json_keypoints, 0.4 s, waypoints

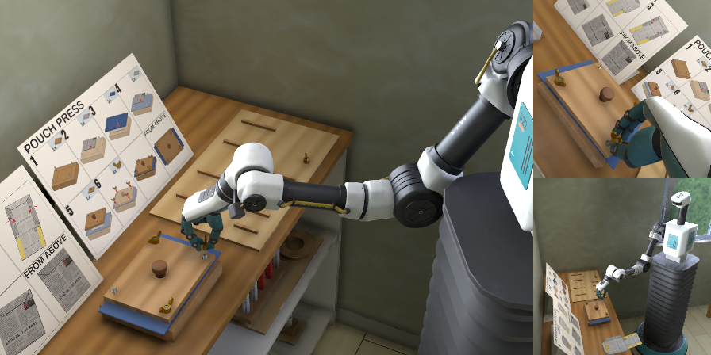R 578 -251 888, 0 0 -100, 99 -17 0, 7, tips 16 33 125, 24 54 125, 6 56 125, -10 43 56, -22 42 51. Base. Camera 510 906 2001, -4 -77 -63, -100 7 -1
{"arm": {"points": [577.6, -250.9, 1007.8, 564.5, -248.3, 887.7, 591.3, -252.9, 887.8], "thumb": [15.7, 33.0, 125.0], "index": [24.1, 54.4, 125.4], "middle": [6.5, 56.1, 125.3], "ring": [-10.0, 42.6, 55.8], "little": [-22.0, 41.8, 50.8]}, "base": [0.0, 0.0, 0.000]}

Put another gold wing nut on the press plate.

{"arm": {"points": [578.9, -251.9, 987.6, 568.7, -249.9, 867.6, 588.5, -252.7, 867.6], "thumb": [16.9, 44.1, 122.0], "index": [22.3, 48.9, 123.4], "middle": [6.1, 50.3, 122.5], "ring": [-10.2, 42.8, 55.6], "little": [-21.6, 41.8, 50.7]}, "base": [0.0, -0.1, 0.000]}
